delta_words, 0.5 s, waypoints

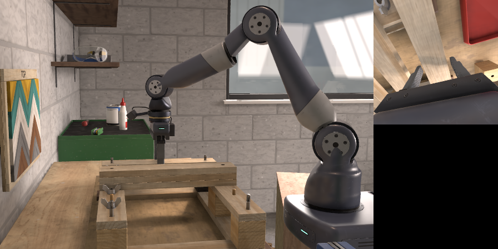R -81 270 1254, -1 100 1, -17 -1 99, 72. Base. Camera 403, 0 13 99, 100 -1 0

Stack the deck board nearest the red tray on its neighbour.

R right 0 tipaway 0 close 27 B500500500
